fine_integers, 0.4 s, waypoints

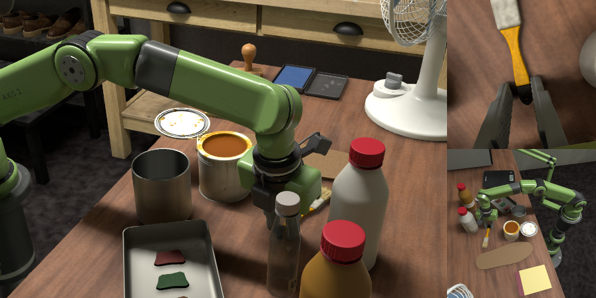R 402 -412 1, 19 9 -98, 43 -90 0, 24. Camera 54 -913 533, 37 76 -54, 90 -44 0
40241,-41164,70,-30037,-6824,-3188,2446

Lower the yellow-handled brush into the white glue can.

40185,-41221,68,-30120,-6672,-3187,946
